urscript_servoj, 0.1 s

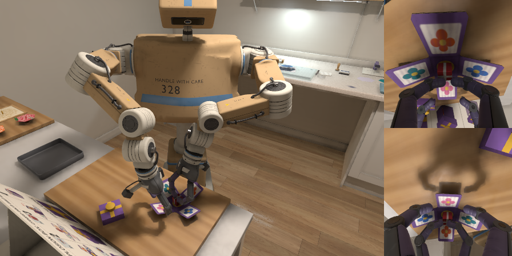R joints 103 3 -126 73 -51 30 -50, 426 -92 933, -12 17 -98, -81 -58 0, 57, tips 0 -37 136, 0 37 136. L joints 86 0 -102 89 -58 -18 31, 396 -42 917, 24 -33 -91, 81 58 0, 8, tips 0 13 131, 0 -11 130. Torso joints 558. Base. Camera 969 -17 1530, -86 4 -51, 3 100 1
servoj([1.7902, 0.0575, -2.1983, 1.2824, -0.8862, 0.5293, -0.8733]) # right
rq_move(139) # right
set_thumb([0.000, -0.037, 0.136]) # right
set_index([0.000, 0.037, 0.136]) # right
servoj([1.5012, 0.0041, -1.7789, 1.5600, -1.0045, -0.3137, 0.5368]) # left
rq_move(239) # left
set_thumb([0.000, 0.013, 0.131]) # left
set_index([0.000, -0.011, 0.130]) # left
set_torso([0.558])
set_base([0.000, 0.000, 0.0000])

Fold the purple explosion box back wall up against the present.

servoj([1.8144, 0.1128, -2.1529, 1.3634, -0.8971, 0.4869, -0.8077]) # right
rq_move(142) # right
set_thumb([0.000, -0.036, 0.135]) # right
set_index([0.000, 0.036, 0.136]) # right
servoj([1.4986, 0.0034, -1.7812, 1.5588, -1.0032, -0.3159, 0.5356]) # left
rq_move(237) # left
set_thumb([0.000, 0.013, 0.130]) # left
set_index([0.000, -0.013, 0.132]) # left
set_base([0.000, 0.000, -0.0003])
